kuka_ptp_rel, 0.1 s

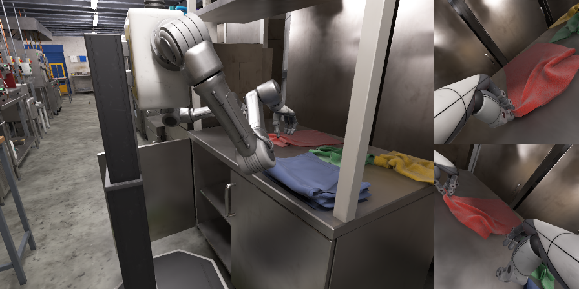R joints 27 12 -45 113 2 -90 42, 575 -7 964, 5 1 -100, 96 26 5, 48, tips 13 19 134, 25 83 136, 6 83 136, -11 84 131. L joints 9 32 -20 108 12 -58 29, 627 309 894, 20 -2 -98, -98 8 -20, 0, tips 17 -40 135, 25 -55 136, 8 -57 136, -11 -51 132. Torso joints 841. Base. Camera -90 -889 1280, 34 88 -32, 93 -37 -2

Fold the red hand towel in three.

R: PTP_REL {A1 0.09, A2 -0.25, A3 -0.17, A4 -0.59, A5 -0.18, A6 0.35, A7 0.11}
R: GRIP(48.2)
